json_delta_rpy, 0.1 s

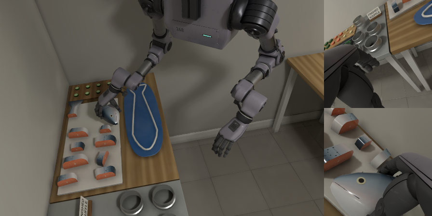R 302 -380 100, -1 1 -100, 82 -58 -1, 89, tips 15 -5 125, 25 94 126, 5 103 126, -15 94 122, -38 93 108. L 219 235 149, 0 0 -100, -90 43 0, 96, tips 15 12 123, 26 -105 124, 5 -106 125, -16 -106 122, -40 -102 103. Base. Camera 912 466 1027, -57 -46 -68, -57 82 -8

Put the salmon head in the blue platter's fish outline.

{"right": {"position": {"x": 2.9, "y": 4.1, "z": 0.0}, "rotation": {"roll": -0.1, "pitch": 0.1, "yaw": -3.9}, "grip": 0.77}}
